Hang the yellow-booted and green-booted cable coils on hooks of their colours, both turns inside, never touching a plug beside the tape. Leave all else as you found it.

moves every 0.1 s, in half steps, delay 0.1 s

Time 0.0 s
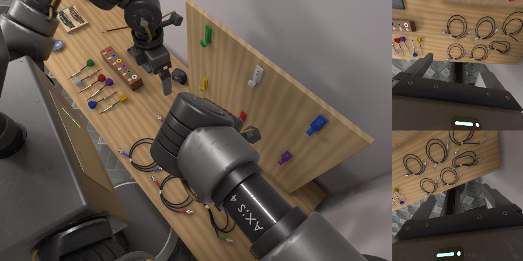C563 R504635294500600500552500414110e530556238 L472635361500600500551500414110e441563414

hold
B495500505
B484500516
B468499532
R489496499 L488496498 B454498546
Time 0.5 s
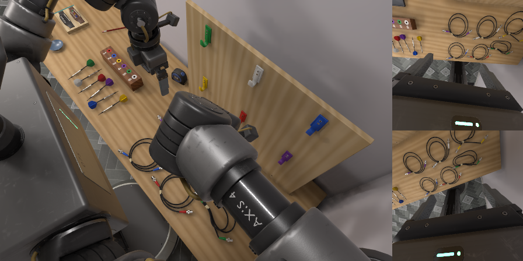C563 R500636296500600500555500417110e527556240 L465635361499600500555500417110e430563412

B446497555
B443497557
B445497554
B453498545
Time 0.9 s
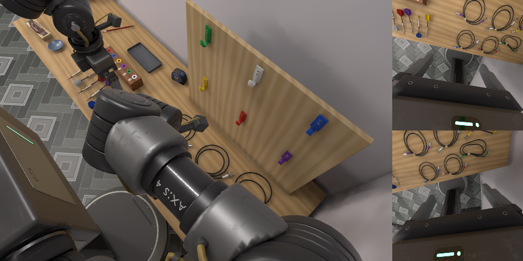C563 R476635297501600500568500427110e515556247 L431634356500600500568500427110e391563401

B467499532
B482500517
R506502503
L510504507
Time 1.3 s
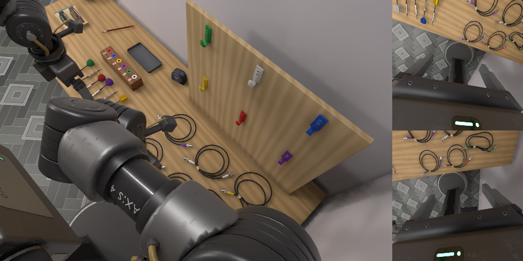C563 R468635295501600501572500431110e510556248 L420634352500600500572500431110e377563395

hold
hold
R496498496
hold
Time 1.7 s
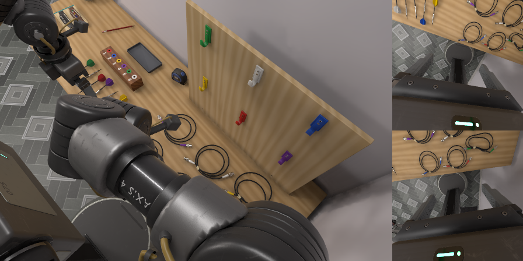C563 R469635296500600500572500431110e510556248 L421635352500600500572500431110e377563395

hold
hold
hold
hold
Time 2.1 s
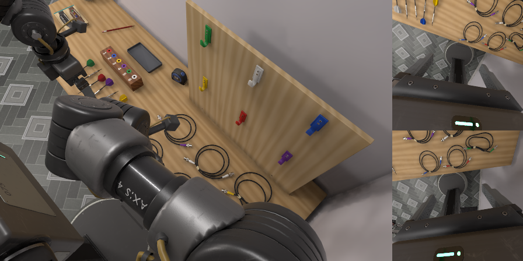C563 R469635296500600500572500431110e510556248 L421635352500600500572500431110e377563395

hold
R499494499 L499494499
R500482500e500482500 L500482500e500482500
R501466501e500464500 L500466500e500464500
